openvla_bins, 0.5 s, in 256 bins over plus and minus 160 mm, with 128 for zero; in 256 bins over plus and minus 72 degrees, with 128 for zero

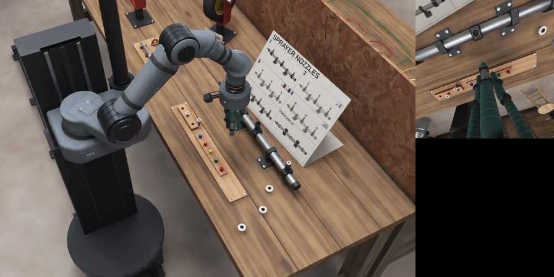R 88 -37 1732, 0 64 77, 76 50 -42, 28. Base. Camera 1426, 0 -64 -77

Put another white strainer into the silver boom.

59 91 174 128 121 120 55 128 128 128
